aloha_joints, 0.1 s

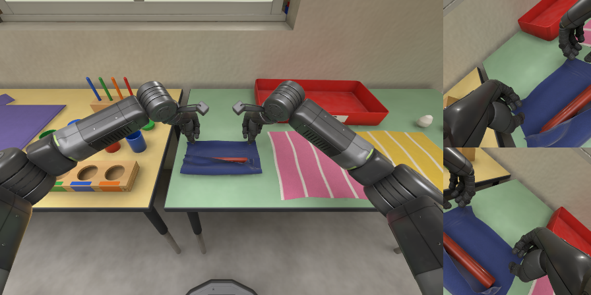R joints 71 28 -56 93 49 -82 42, 585 -91 74, -10 9 -99, 98 20 -8, 16, tips 15 32 124, 21 63 125, 4 63 125, -13 63 122, -28 65 109. L joints 81 34 -71 94 56 -73 49, 583 96 74, -9 -10 -99, -98 19 7, 11, tips 16 -36 123, 21 -62 124, 4 -63 125, -12 -63 121, -27 -65 109. Torso joints 205. Base. Head 0 40. Camera 143 0 510, 67 0 -74, 0 -100 0
[1.406, 0.586, -1.232, 1.641, 0.986, -1.283, 0.862, 0.12, 0.016, -0.036, 0.123, 0.021, -0.062, 0.124, 0.004, -0.063, 0.125, -0.012, -0.063, 0.121, -0.027, -0.065, 0.109, 1.240, 0.495, -0.979, 1.625, 0.854, -1.428, 0.740, 0.16, 0.015, 0.032, 0.124, 0.021, 0.063, 0.125, 0.004, 0.063, 0.125, -0.013, 0.063, 0.122, -0.028, 0.065, 0.109, 0.205, 0.000, 0.000, 0.000, 0.001, 0.698]

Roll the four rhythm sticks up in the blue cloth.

[1.419, 0.602, -1.227, 1.707, 1.070, -1.331, 0.857, 0.13, 0.015, -0.032, 0.124, 0.021, -0.063, 0.125, 0.004, -0.062, 0.125, -0.012, -0.062, 0.121, -0.027, -0.064, 0.109, 1.236, 0.506, -0.960, 1.692, 0.934, -1.489, 0.742, 0.09, 0.015, 0.033, 0.124, 0.021, 0.062, 0.125, 0.004, 0.062, 0.125, -0.013, 0.062, 0.122, -0.028, 0.065, 0.109, 0.205, 0.000, 0.000, 0.000, 0.002, 0.698]
